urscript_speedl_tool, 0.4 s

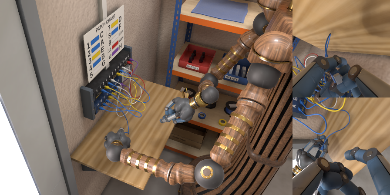R 147 1010 980, -70 71 10, 58 64 -51, 0, tips 0 18 152, 23 0 179, 0 -24 111, -17 0 179. L -92 1137 956, -2 58 81, -31 77 -56, 0, tips 0 -32 116, 3 6 175, -1 9 147, -11 0 179. Base. Camera 1254, 3 66 75, 100 -5 0

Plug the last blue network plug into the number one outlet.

speedl(in_tool([0.000, 0.000, 0.000, 0.00, 0.00, 0.00]), a=5) # right
rq_move(255) # right
set_thumb([0.000, -0.002, 0.008]) # right
set_index([0.000, 0.000, 0.000]) # right
set_middle([0.000, 0.000, 0.000]) # right
set_ring([0.000, 0.000, 0.000]) # right
speedl(in_tool([-0.009, -0.024, -0.059, 0.16, 0.00, -0.01]), a=5) # left
rq_move(255) # left
set_thumb([0.000, -0.001, 0.004]) # left
set_index([0.000, 0.000, 0.000]) # left
set_middle([0.000, -0.003, 0.004]) # left
set_ring([0.000, 0.000, 0.000]) # left
set_base([0.000, 0.000, 0.000])
